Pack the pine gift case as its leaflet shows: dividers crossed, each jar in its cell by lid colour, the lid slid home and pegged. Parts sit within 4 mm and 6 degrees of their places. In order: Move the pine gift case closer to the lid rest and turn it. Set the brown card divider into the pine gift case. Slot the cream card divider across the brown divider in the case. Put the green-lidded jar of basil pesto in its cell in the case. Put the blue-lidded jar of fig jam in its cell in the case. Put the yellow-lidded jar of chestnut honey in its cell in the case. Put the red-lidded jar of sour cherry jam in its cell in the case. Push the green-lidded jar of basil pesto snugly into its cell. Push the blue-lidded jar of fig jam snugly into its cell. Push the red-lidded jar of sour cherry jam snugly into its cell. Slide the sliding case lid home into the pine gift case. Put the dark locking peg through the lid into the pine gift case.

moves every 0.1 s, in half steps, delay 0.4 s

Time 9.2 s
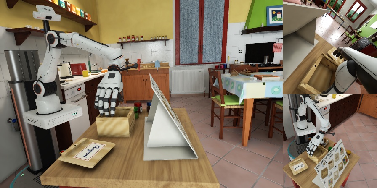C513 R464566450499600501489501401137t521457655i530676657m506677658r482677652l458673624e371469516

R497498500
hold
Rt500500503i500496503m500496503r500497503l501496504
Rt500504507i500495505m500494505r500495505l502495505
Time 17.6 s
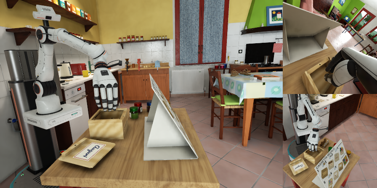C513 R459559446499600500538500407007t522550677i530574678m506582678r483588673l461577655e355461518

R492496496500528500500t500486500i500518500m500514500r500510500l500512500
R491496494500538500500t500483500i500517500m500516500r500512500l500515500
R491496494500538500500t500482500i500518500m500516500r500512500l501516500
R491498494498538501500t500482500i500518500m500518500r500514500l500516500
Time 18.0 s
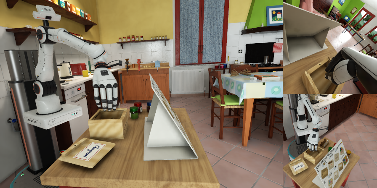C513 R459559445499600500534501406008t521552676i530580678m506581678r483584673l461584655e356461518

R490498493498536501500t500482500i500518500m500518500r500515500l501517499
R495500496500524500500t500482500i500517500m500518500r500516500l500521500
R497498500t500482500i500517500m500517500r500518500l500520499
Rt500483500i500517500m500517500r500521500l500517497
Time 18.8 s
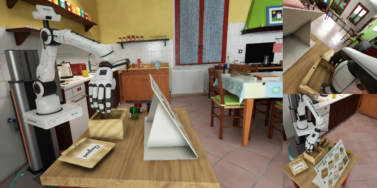C513 R456559443500600500496500400097t521507677i530626678m505625678r483623673l461628654e362464517

R498498501t500483492i500517492m500517493r500519494l500514491
Rt500482490i500516491m500517490r500517492l501511493
Rt504481489i499514490m500511491r500516490l500516488
Rt501484490i500520485m500511490r500515488l498516487
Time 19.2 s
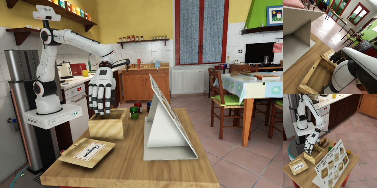C513 R456559443500600500496500400137t521485675i530645678m505648678r483646672l460646647e362464516

Rt500489490i500513489m500512490r500510491
Ri500509492m500512491r500509492l498510491
Rt499499496
Rt499500498l499504496
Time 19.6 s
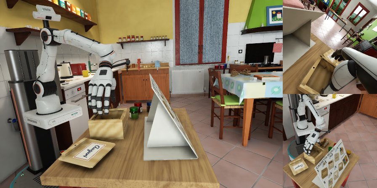C513 R457559443500600500496500400137t524462663i530667664m505665666r482668660l461663634e362464517

hold
hold
R497520500501500502500
R497540500
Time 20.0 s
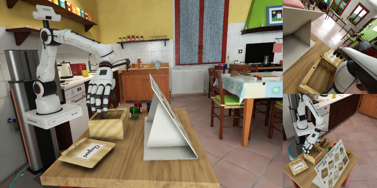C513 R456559443500600500496500400137t522457656i530676656m505677657r482677652l458672626e362464517

R498548501
R498540501
R498532501
R497524500
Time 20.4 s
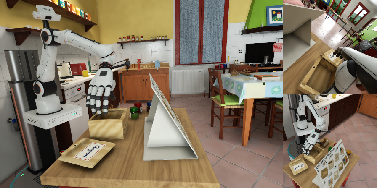C513 R456563443499600501496501400137t521457655i530676656m505677657r482677652l458673624e364465516

R497514500
hold
hold
Rt490496500i503496504m500496505r497496505
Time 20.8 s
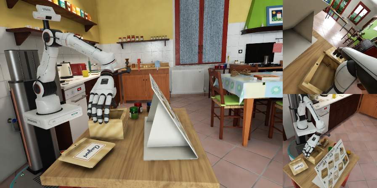C513 R456571443499600501496501400137t521457655i530676656m505677657r482677652l458673624e366466515

Rt492507508i502496504r498496505
Rt493517512i501496504m500496505r499496505
Rt493522513i500496504m500496505r500496505
Rt492521510i500496504m500496505r500495505
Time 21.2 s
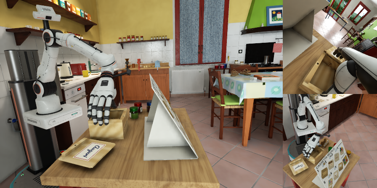C513 R456571443499600501496501400137t519456655i530675657m505676658r482677653l458673624e366466515

R497498500t493523509i500496504m500496505r500493505
Rt495525507i500495504m500495505r501491505
Rt494526506i499495504m500493505r501490505
Rt493524504m501492504
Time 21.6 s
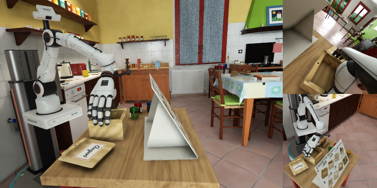C513 R456571444499600501496501400137t508476670i532669663m505671665r480671660l458673624e366466515

Ri499495504m501490504
Rt497523505
Rt500522506
Rt501522506m500491503
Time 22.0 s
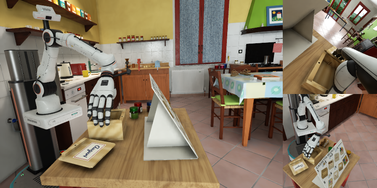C513 R456571443499600500496500400137t502483672i531671664m505670669r481670662l458673624e366466515

R497498502503496500500
R496496505503492500500
R496496511502480499500
R495496514502468499500
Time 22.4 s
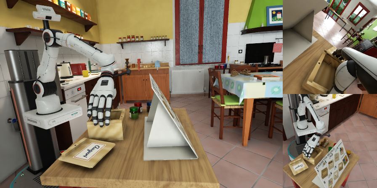C513 R456571443499600500496500400137t500483671i531671665m505669670r481669662l458673624e366466515

R492496513502462499500
R493496510502462499500
R490496507502462499500
R491496504502462499500
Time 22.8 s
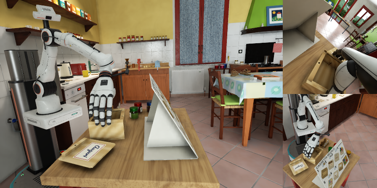C513 R456571445499600500510500400137t502484672i531671665m505669670r480669663l458673624e362464516

R491496502502464499500
R490496500500464500500
R489496498503464500500
R489496496503464500500
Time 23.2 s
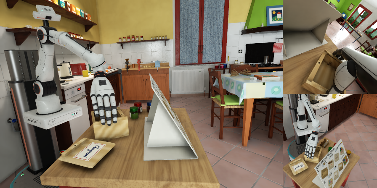C513 R455571447500600500538500408137t503484672i531671665m505669670r480669663l458673624e355461518

R490498493502464499500
R490498490502466499500
R490498487502468499500
R490498487502470499500
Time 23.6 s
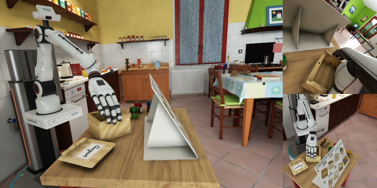C513 R453571446499600500562501421137t503484672i531671665m505669670r480669663l458673624e350460518

R490498487502470499500
R491498484502470499500
R491500482502470499500
R493502488502480499500
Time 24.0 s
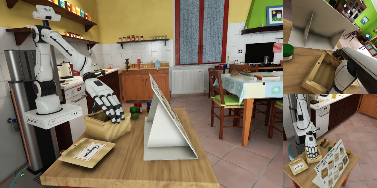C513 R451571444499600500579501439137t503484672i531671665m505669670r480669663l458673624e349459516

R496504495502490499500
hold
hold
Rt498518504i500496502m500493502r501493503
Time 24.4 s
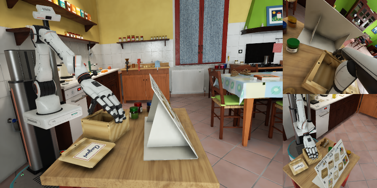C513 R450571441500600500590500456137t503483672i531671665m505669670r480669663l458673624e349460512

Rt499507502i500498501m500497501r500497501
Rt500499500i500501500m500501500r500501500
Rt500499499i500501499m500501499r500501499l500501498
Rt500499499i500502498m500502498r500502498l499502497
Rt500498498i500502497m500502497r500502497l499503496
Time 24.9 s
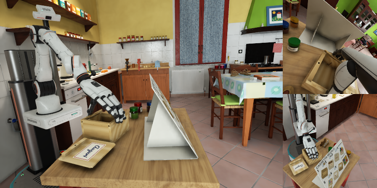C513 R450571440500600500590500457137t504484672i531671665m505669670r480669663l458673624e349460512

Rt502494496i500504496m500504496r500504496l499504495
Rt507487493i499504495m500505493r501507493l498505494
Rt509480491i499506492m501507490r502505493
Rt511480488i499509489m501506490r502509489
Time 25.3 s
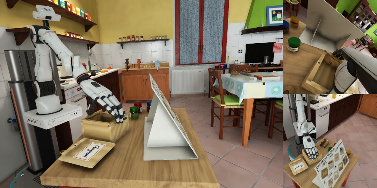C513 R450571440500600501590500457137t504481671i531673664m505670668r480671661l457674622e350461512

Rt510482488i499508489m501510487r501506492
Rm500508491r500508491
Rt504495495i500501498m500504496
Ri500498501m500499501r500503497
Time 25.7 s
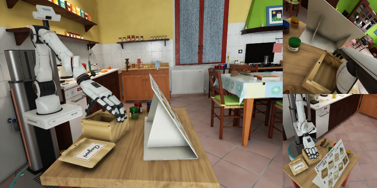C513 R450571441500600501590500457137t512464662i530678656m505677659r482677653l455680616e350461512

Rt501499498i500498502r500499501
Rr500498502
hold
Rr500499501
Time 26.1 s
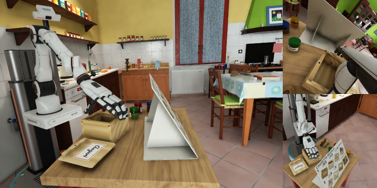C513 R450571441500600501590500457137t521450652i530685648m506685649r482686643l455680615e350461512

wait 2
R498486501
R498468501
R498446501
R498430501
R499418498
